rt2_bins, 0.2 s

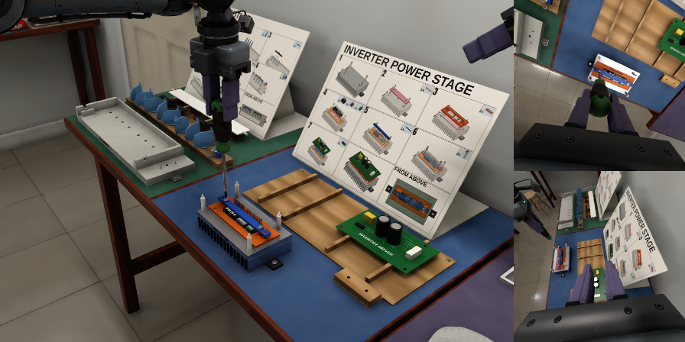R 462 -166 381, 12 76 -64, 99 -16 0, 22. L 250 174 250, -2 0 -100, 8 -100 0, 31. Base. Camera -281 -431 601, 62 60 -51, 70 -72 -1

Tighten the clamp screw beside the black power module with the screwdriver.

0 128 128 128 128 128 128 197 128 128 128 127 128 214 194 128 128 128
